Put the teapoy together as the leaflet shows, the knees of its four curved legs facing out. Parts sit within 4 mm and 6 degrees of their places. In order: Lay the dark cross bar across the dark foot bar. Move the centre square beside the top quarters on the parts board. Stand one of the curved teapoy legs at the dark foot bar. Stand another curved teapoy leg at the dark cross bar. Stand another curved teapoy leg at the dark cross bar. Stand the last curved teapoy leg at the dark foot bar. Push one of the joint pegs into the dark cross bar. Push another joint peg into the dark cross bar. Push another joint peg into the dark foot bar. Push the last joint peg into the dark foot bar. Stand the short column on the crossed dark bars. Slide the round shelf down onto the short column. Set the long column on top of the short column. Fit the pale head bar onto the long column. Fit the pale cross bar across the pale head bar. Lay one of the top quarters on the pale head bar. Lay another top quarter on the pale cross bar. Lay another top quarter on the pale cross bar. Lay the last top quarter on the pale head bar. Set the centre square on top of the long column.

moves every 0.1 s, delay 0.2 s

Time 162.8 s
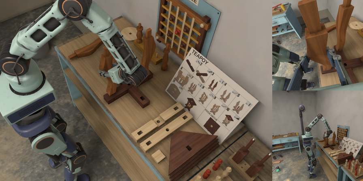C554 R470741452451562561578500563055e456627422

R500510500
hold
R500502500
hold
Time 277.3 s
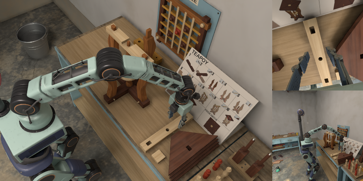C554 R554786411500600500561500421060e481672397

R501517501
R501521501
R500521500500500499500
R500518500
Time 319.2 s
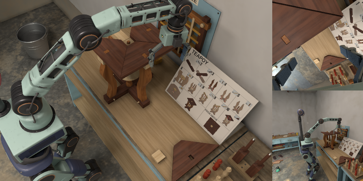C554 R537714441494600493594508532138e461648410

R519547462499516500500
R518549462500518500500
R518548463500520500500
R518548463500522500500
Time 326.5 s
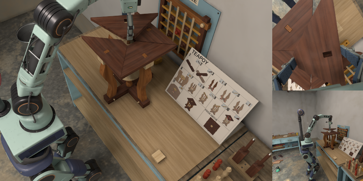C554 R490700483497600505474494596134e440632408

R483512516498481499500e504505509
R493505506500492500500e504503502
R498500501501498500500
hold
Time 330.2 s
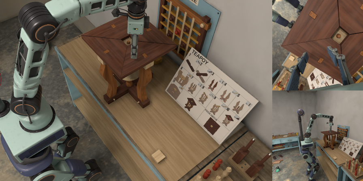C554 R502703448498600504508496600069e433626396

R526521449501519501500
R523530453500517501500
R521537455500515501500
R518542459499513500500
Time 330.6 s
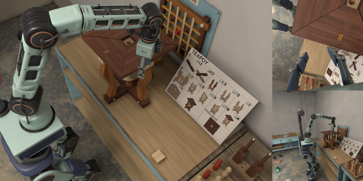C554 R513710425497600507538495592069e434627391

R516545461499511500500
R514548465498509500500e520511488
R513550467498508499500
R512553467498508499500
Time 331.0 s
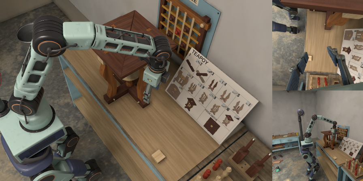C554 R520726409497600508553495584069e441630386

R512553468498508499500
R511552469497508499500
R510552468497508499500
R510551468498508499500
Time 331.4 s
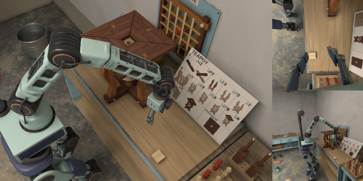C554 R526752392498600505565498576069e452637381

R509551468498508499500
R508549468497508498500e523525488
R508544471497507498500
R506531479499505499500
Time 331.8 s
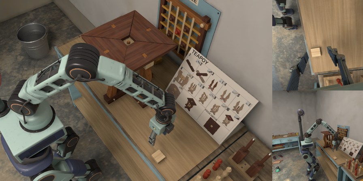C554 R530772380498600503573500569069e463647377

R504519487499503499500
R502508494499502499500
hold
hold
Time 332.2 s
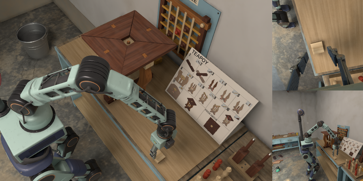C554 R533787370500600500578500562069e470656373

hold
R500500500
hold
R500502500
R500505500
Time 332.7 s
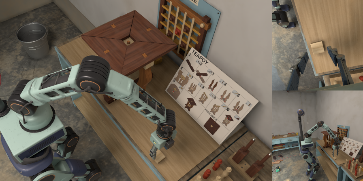C554 R533787370500600500578500562069e470656373

R500511500
R499517501
R499519501
R500517500
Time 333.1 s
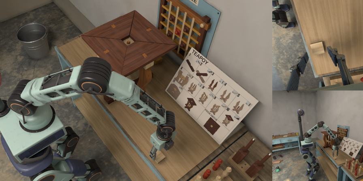C554 R533790370500600500578500562069e471658373

R500514500
R500510500
R500505500
hold
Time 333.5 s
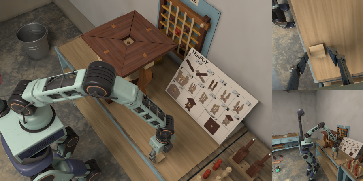C554 R533797370500600500578500562069e475662373

hold
R500500500500500500460
R500500500500500500460
R500500500500500500460
R500500500500500500460
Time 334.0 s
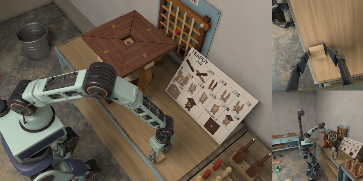C554 R533798370500600500578500562066e475663373

R500500500500500500490
R500500500500500500490
R500500500500500500490
hold
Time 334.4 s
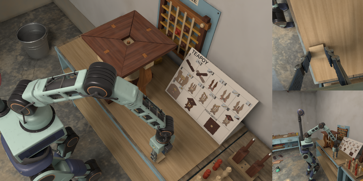C554 R533798370500600500578500562049e475663373

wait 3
R500496500
R500490500
R500481500
R500474500
R499466505500498501500
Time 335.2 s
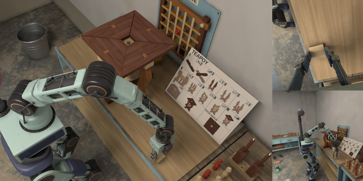C554 R533797370500600500578500562049e474662373

R497460511499495501500
R496452519498492501500
R494448526498489502500e478474512
R494446530498488502500
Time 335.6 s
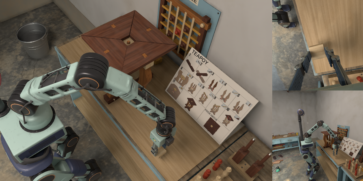C554 R532782372500600499576501565049e468653375

R495445530498487502500
R496444532498486501500
R497444533499485500500
R497445533499485500500
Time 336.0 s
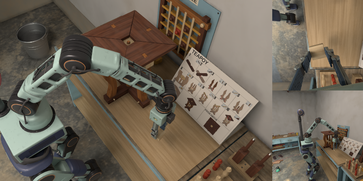C554 R529759384499600496564504577049e458641381

R496448533499485499500
R496448535499484499500
R494447536499483498500
R492451537499483499500
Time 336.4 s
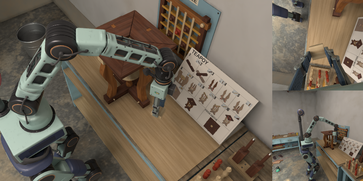C554 R528735399501600493545506589049e448634387

R489453539499483499500
R486456541499483499500
R482459542500482499500
R477463545501481500500
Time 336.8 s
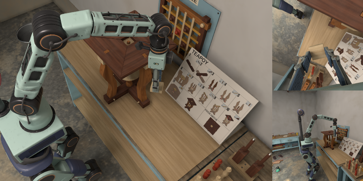C554 R524712415506600492520507598049e439629392

R474469548501481501500e492497506
R471479551501480503500
R469489552501479503500
R469499554501478504500
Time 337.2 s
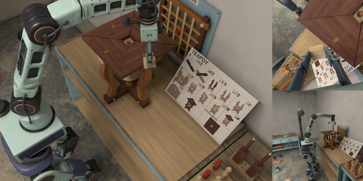C554 R515696435508599494492507599049e434627395

R470507553502477504500
R474515552502477505500
R477517546502479504500
R484514534502485503500
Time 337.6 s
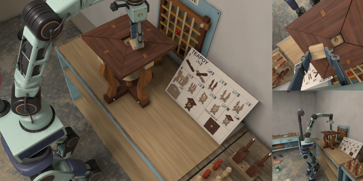C554 R502695458505600497460505591049e435628401

R489509521502491502500
R496504509501496501500
hold
R500500500
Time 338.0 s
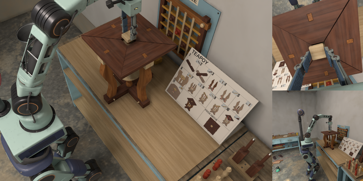C554 R494701474500600499439501579049e439631407

hold
R500500500
R500502500
R500505500
R500507500
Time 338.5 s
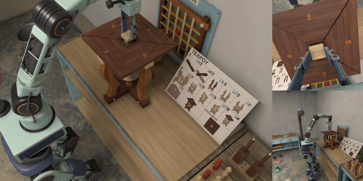C554 R494701475500600500438500579049e439631407

R500509500
R500509500
R501508500
R500507500
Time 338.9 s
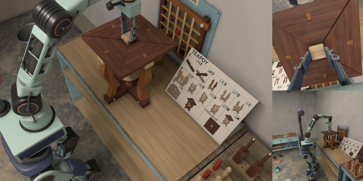C554 R494704475500600499438500579049e440631407

R500507500
R500506500
R500504500
R500502500
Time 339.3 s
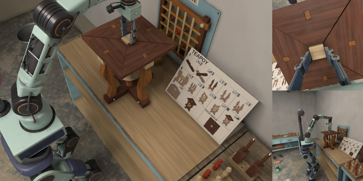C554 R494707475500600499438500579049e440631407

hold
hold
hold
R500500500500500500511
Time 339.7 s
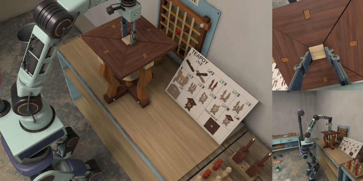C554 R494708475500600500438500579049e440631407

hold
hold
hold
hold
hold
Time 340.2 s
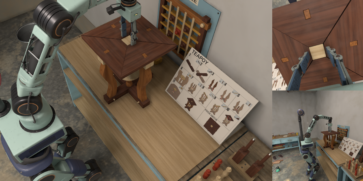C554 R494708475500600500438500579060e440631407

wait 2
R500495500
R500489500
R499480499
R498473498500500500540
R492471492500500500540e492494492
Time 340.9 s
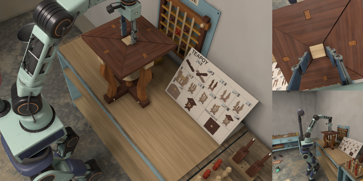C554 R494706475500600500438500579060e440631407

R485472486500500500540
R477474478500500500540
R472477474500500500540
R474482476500500501540
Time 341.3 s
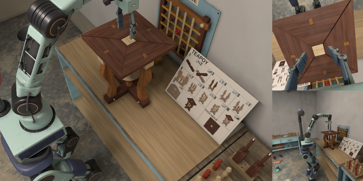C554 R491694471500600500438500579081e435628404

R479486480500500501530
R487491487
R491494492
hold
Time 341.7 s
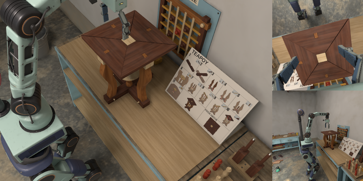C554 R480686462500600501438500579136e420622397

hold
hold
R500500500
hold
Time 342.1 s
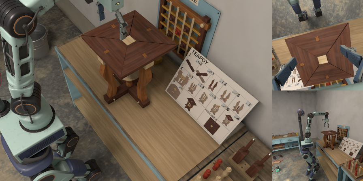C554 R477685460500600500438500579138e417622396

hold
hold
hold
hold
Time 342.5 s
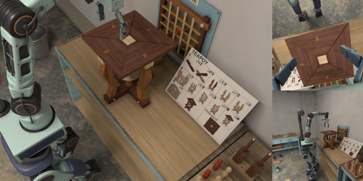C554 R477685460500600500438500579138e418622397

hold
hold
hold
hold
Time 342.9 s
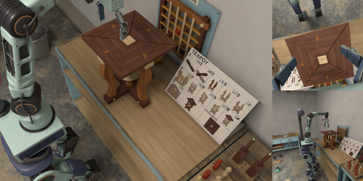C554 R477685460500600500438500579138e418622397

done
